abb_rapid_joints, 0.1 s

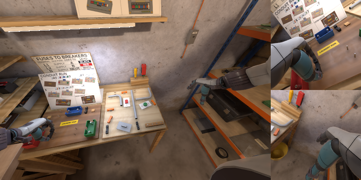R joints -2 130 -25 128 22 -15 104, 501 -481 1064, 0 0 -100, 100 0 0, 119, tips 21 -14 152, 30 130 154, 6 130 155. L joints 20 105 -50 129 21 -30 84, 427 497 933, -1 0 -100, -100 -7 1, 33, tips 22 -20 153, 22 -90 155, 9 -56 79. Torso joints 544. Base. Head -8 45. Camera 141 -11 1526, 70 -10 -71, -14 -99 0
T_ROB_R: MoveAbsJ [-1.8,130.3,-25.3,128.1,22.3,-15.2,104.4], vmax, fine, tool0;
T_ROB_R: g_MoveTo 119.0;
T_ROB_R: Set_thumb [21.3,-13.5,151.9];
T_ROB_R: Set_index [30.0,129.6,153.6];
T_ROB_R: Set_middle [5.7,130.2,154.5];
T_ROB_L: MoveAbsJ [20.1,105.1,-50.2,129.1,20.7,-29.6,84.5], vmax, fine, tool0;
T_ROB_L: g_MoveTo 32.8;
T_ROB_L: Set_thumb [21.5,-20.1,153.3];
T_ROB_L: Set_index [21.8,-90.5,154.7];
T_ROB_L: Set_middle [8.6,-56.2,78.5];
Set_torso [544.3];
Set_base [0.0,0.0,0.0];
Set_head [-7.8,44.9];

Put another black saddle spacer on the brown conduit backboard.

T_ROB_L: MoveAbsJ [20.2,104.4,-50.6,128.7,20.0,-29.8,84.7], vmax, fine, tool0;
T_ROB_L: g_MoveTo 17.5;
T_ROB_L: Set_thumb [22.9,-39.7,150.2];
T_ROB_L: Set_index [24.2,-72.9,151.2];
T_ROB_L: Set_middle [8.6,-56.3,78.5];
Set_base [-0.1,0.2,0.0];
